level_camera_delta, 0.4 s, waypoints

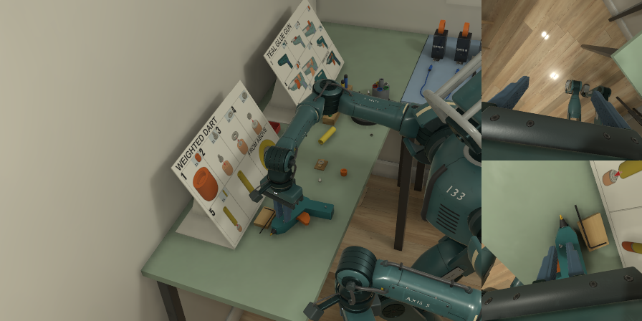R -6 1191 1128, 0 100 1, -77 -1 64, 17. L 113 1025 636, 0 100 0, -13 0 99, 110. Base. Camera 2068, -7 65 75, 99 10 0

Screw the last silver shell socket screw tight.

R501512499499500499500 L500500500 B500500500
